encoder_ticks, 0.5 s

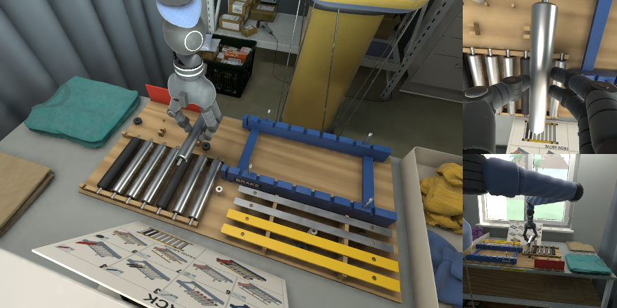R joints 89 58 -100 105 -81 -6 52, 709 -422 174, 1 -4 -100, 8 100 -4, 26, tips 0 -25 176, 15 24 178, -15 24 178. Torso joints 824. Base. Camera 1105 -225 653, -57 -14 -81, -24 97 0
3058,2708,912,3244,1125,1984,2635,26,0,-25,176,15,24,178,-15,24,178,824,0,0,2048

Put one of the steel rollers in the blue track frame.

3131,2539,794,3318,1090,1974,2877,11,0,-9,170,15,11,174,-15,11,174,822,0,0,2048
